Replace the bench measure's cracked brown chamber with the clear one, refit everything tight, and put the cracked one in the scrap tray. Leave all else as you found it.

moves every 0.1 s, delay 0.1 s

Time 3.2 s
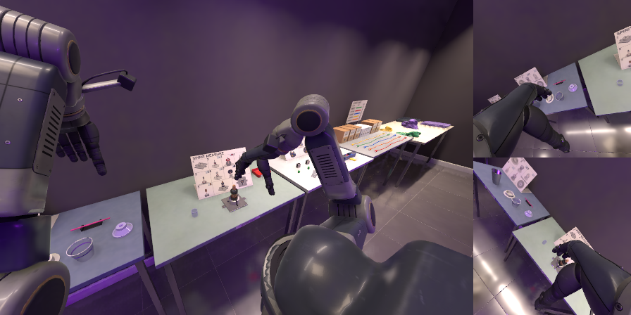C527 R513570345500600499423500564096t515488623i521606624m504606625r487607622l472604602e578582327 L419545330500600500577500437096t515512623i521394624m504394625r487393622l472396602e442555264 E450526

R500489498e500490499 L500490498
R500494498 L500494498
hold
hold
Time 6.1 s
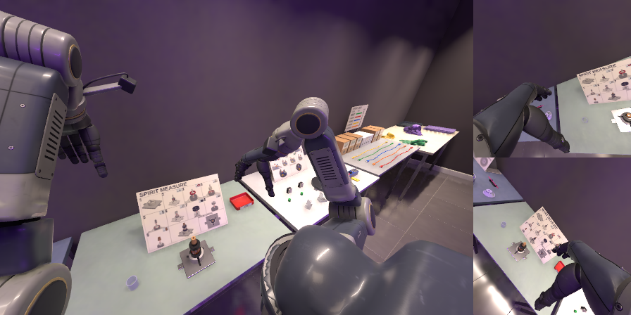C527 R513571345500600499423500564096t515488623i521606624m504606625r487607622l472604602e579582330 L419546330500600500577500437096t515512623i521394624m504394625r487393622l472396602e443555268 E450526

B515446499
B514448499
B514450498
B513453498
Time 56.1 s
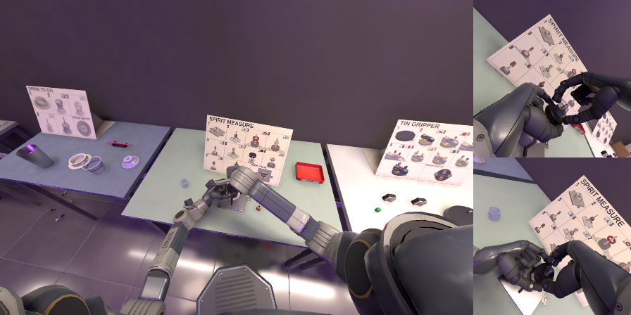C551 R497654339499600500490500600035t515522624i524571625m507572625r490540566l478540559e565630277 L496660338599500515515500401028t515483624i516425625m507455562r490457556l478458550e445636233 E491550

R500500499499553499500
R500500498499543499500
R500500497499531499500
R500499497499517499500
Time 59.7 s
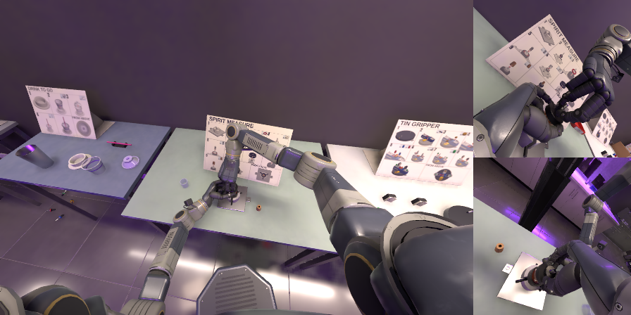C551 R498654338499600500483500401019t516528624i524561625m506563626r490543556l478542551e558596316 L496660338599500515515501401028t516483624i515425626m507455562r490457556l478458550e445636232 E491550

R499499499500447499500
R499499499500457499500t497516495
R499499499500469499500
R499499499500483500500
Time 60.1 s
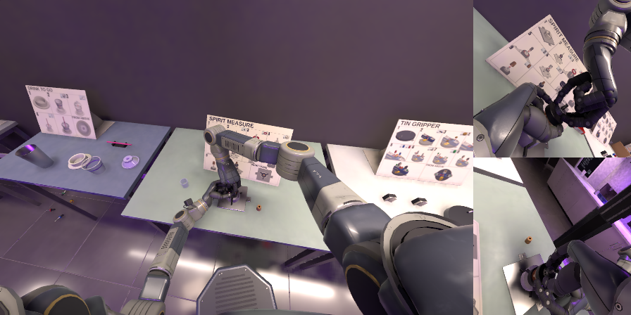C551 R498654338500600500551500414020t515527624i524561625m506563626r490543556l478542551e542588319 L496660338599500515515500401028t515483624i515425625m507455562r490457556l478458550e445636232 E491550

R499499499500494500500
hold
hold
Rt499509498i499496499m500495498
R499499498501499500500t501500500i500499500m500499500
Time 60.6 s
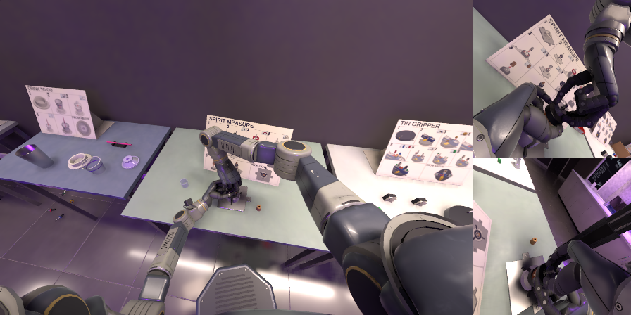C551 R498654338500600499559500420020t514527624i524561625m506563626r490543556l478542551e540587319 L496660338599500515515500401028t515483624i515425625m507455562r490457556l478458550e445636232 E491550

Rt500498500i500501500m500501500
R500500499500502500500t500498500i500503500m500503500
R500500499500512500500t499497500i500504500m500504500
R500500499500523500500t499495500i500508500m500508500r500499502l500499501e507502500
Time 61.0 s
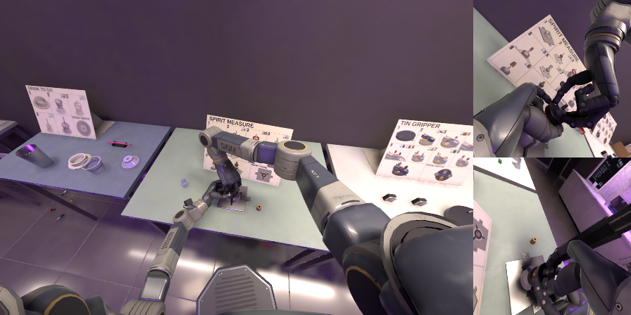C551 R497654338500600500557500418025t515525624i524564625m506566626r490543556l478542551e541588319 L496660338599500515515500401028t515483624i515425625m507455562r490457556l478458550e445636232 E491550

R501499500500537500500t500497500i500508500m500506500r500497503l501498505
R501499499500548500500i500505500r500498506l500499503
R501499499500552500500m500500499r500499504l501498503e539517494
R501499499500552501500l501498503
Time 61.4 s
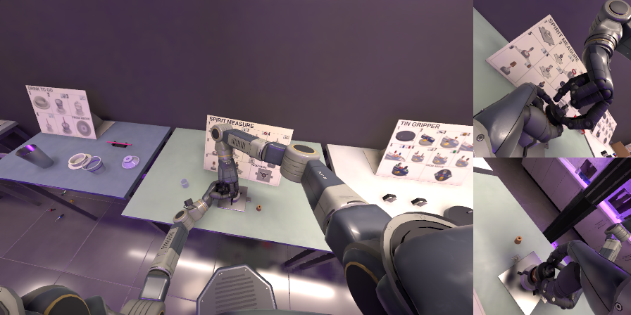C551 R497654338500600500510500401036t515521624i524572626m506572626r490540560l478540555e549591318 L496660338599500514514500401028t515483624i515425625m507455562r490457556l478458550e445636232 E491550

R501499499500552501500r500500502
R501499499500552500500r500500502l500500502e545524477
R500499499500552500500r500500502l500500502
R500500498500553500500r500500502e538525467
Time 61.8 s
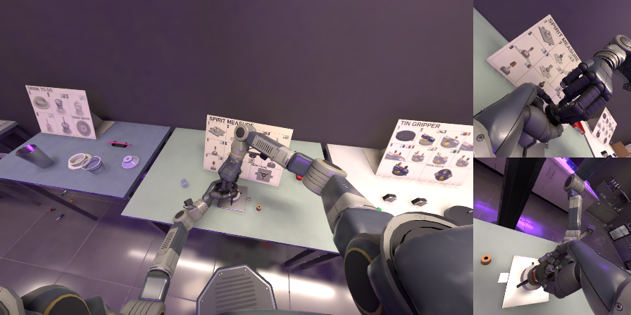C551 R497654338500600500436500423036t515521624i524572625m506572625r490540563l479539558e568601311 L496660338599500515515500401028t515483624i515425625m507455562r490457556l478458550e445636232 E491550

R500499499500553500500
R500499499500552501500r500500502
R500500498500552500500
R500500498500552500500
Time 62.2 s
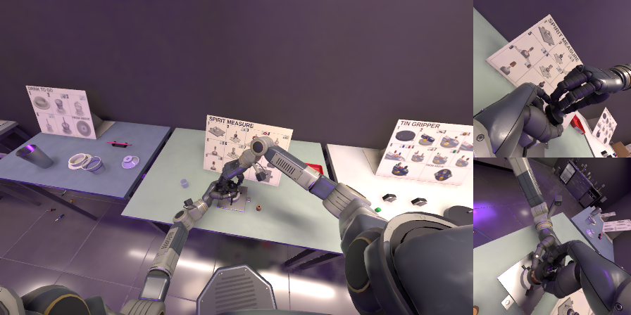C551 R497654338500600500400500503036t515521624i524572625m506572625r490540566l479538559e583615291 L496660338599500515515501401028t515483624i515425625m507455562r490457556l478458550e445636232 E491550

R499499499500552500500
R499499499500552500500
R499500499500553500500
R500500499500553499500e468517487
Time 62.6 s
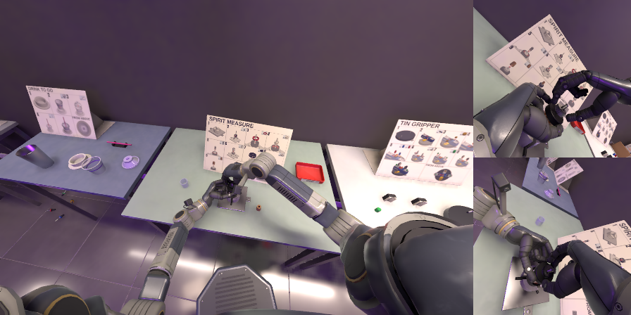C551 R497653339500600500425500566036t515521624i524572625m506572625r490540566l479538559e579624280 L496660338599500515515501401028t515483624i515425625m507455562r490457556l478458550e445636232 E491550

R500501499500553499500
R500501499500551499500e469502515
R500501498500542499500
R500500499500530498500
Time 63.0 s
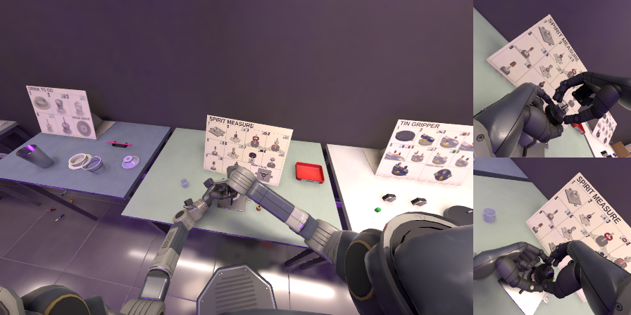C550 R497653339499600500495500600036t515521624i524572625m506572625r490540566l479538559e566629279 L496660338599500515515501401028t515483624i515425625m507455562r490457556l478458550e445636233 E491550

R501500499499516498500
R501500499500505499500
hold
hold
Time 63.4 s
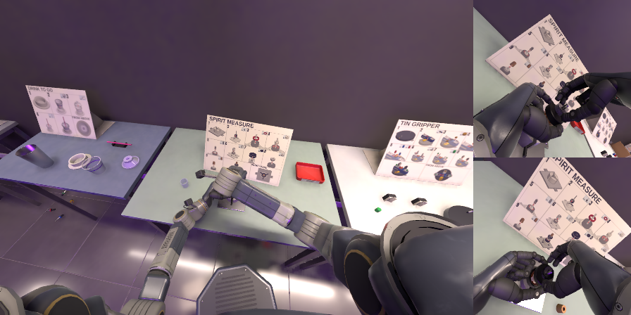C551 R497653339500600500524500597036t515521624i524572625m506572625r490540566l479538559e560628283 L496660338599500514514500401028t515483624i515425625m507455562r490457556l478458550e445636232 E491550

R500500498t500505500i500495500m500496500
R500500498499499500500
Rt500505500i500494500m500496500
R500500499500500500500t500505500i500494500m500496500
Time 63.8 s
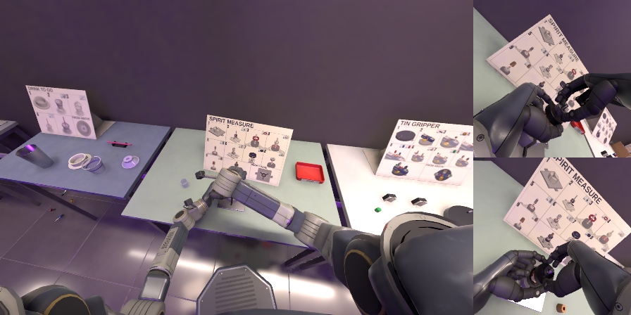C551 R497653338500600500523500597029t515525624i524568626m506569625r490540566l479538559e560628283 L496660338599500515515500401028t515483624i515425625m507455562r490457556l478458550e445636232 E491550

Ri500494500m500496500
Rt500499500i500494500m500496500
Ri500499499m500496500
R501500499500499500500t501506499i499497499m500499500
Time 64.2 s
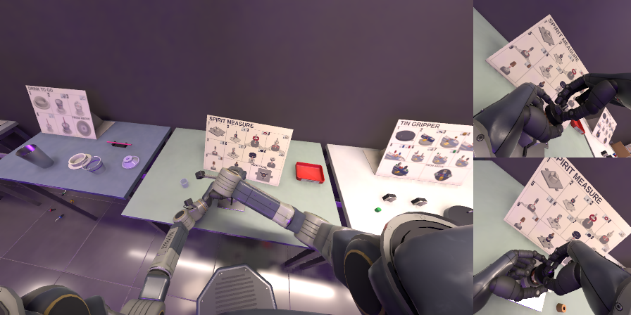C551 R497653338500600500523500597023t515526625i524563626m506565625r490540566l479538559e560628283 L496660338599500515515500401028t515483624i515425625m507455562r490457556l478458550e445636233 E491550

R500500499500489500500t501514497i499494498m500498499r500501498l500501499
R500500499500477500500t502518495i498491497m500495497r500500497l501500497e516502490
R501500499500463500500t501514496i499492498m500496498l501500497
R501500499500453500500r500500497l501500497e529500484
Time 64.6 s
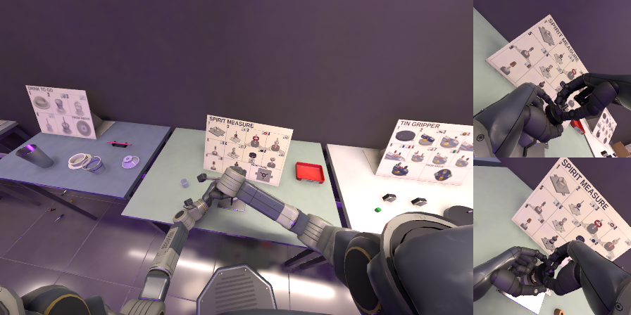C551 R497653338500600500506500600020t515528624i524563626m506563625r490540565l479539558e563628281 L496660338599500515515500401028t515483624i515425625m507455562r490457556l478458550e445636233 E491550

R500499499500448500500t500514496m500496498r500500497
R500499499501447500500t500516496i498490497m500494498r500500497l500500498
R500500499500447501500t500517495i498489497r499500497l500500498e533478521
R500500499500447500500l500501498
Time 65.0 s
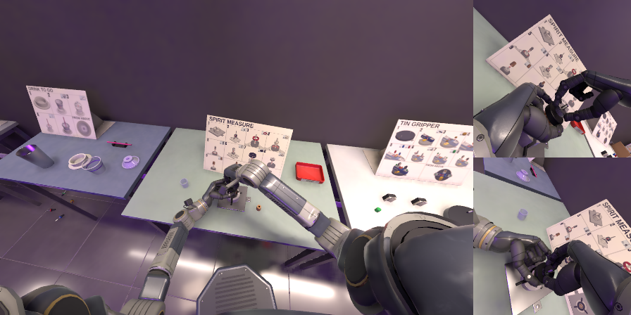C551 R497653338501600500436501577020t515529624i525563626m506564625r491540561l479539555e576626278 L496660338599500515515501401028t515483624i515425625m507455562r490457556l478458550e445636233 E491550

R501500499500447500500i498490497r500501497l500501498
R501500499499447500500m500493497
R500500499499448500500
R500500499500447500500r499501499l500501499
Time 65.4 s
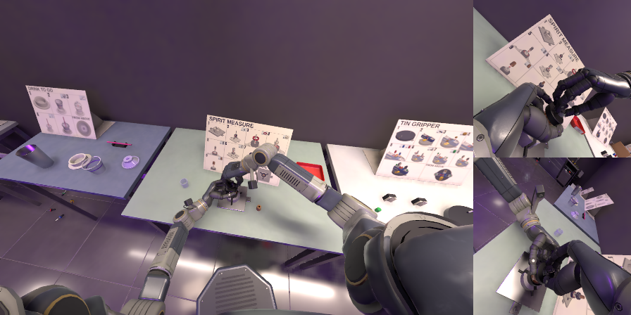C551 R497653338501600500400501507019t515529624i524563626m506564625r490541558l479540552e584613293 L496660338599500515515500401028t515483624i515425625m507455562r490457556l478458550e445636232 E491550

R500499499500447500500
R500499499499447500500
R500500499499447500500r500501499l500501499e457471534
R499499499500447500500t501515496m500494498
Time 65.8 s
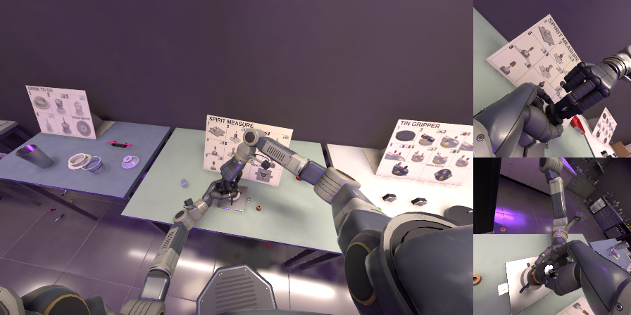C551 R497653338500600500425500433019t515529624i524563626m506564625r490541557l478541551e572602309 L496660338599500515515500401028t515483624i515426625m507455562r490457556l478458550e445636232 E491550

R500499499501447500500t501513496i498491497m500495498r500502499
R500500499500447500500t501515496m500494498
R500500499500447499500t502517495i498490497m500493497e455478509
R499499499501449499500
